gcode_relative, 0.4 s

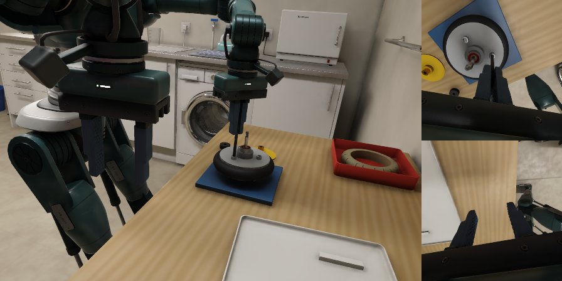R 316 -431 193, -1 -1 -100, -100 0 1, 49. L 427 -93 142, -1 0 -100, -77 -64 1, 5. Base. Camera 477 -728 371, -15 91 -38, 98 19 6

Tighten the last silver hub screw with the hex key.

T2 G91 G1 X-0.9 Y-0.2 Z8.8 A-0.1 B-0.1 C12.3 S0.0
